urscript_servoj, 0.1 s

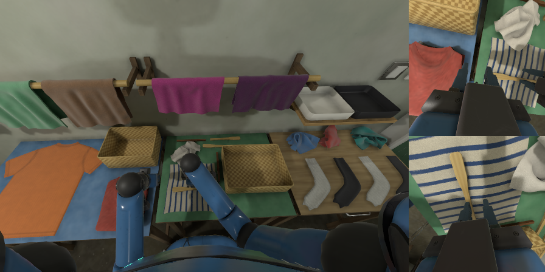R joints -39 9 105 -3 -110 -52, 409 33 826, 8 0 -100, 100 0 8, 29. L joints -1 -16 140 0 -95 0, 405 213 897, 47 0 -88, -1 -100 0, 40. Torso joints 645. Base. Head -3 52. Camera 105 -4 1565, 62 -3 -78, -5 -100 0
servoj([-0.6769, 0.1514, 1.8272, -0.0571, -1.9124, -0.9150]) # right
rq_move(177) # right
servoj([-0.0125, -0.2833, 2.4350, -0.0066, -1.6608, 0.0040]) # left
rq_move(146) # left
set_torso([0.645])
set_base([0.000, 0.000, 0.0000])
set_head([-0.0526, 0.8998])

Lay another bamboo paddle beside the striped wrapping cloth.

servoj([-0.6150, 0.1700, 1.8091, -0.0682, -1.8772, -0.9708]) # right
rq_move(168) # right
set_base([0.000, 0.000, -0.0001])
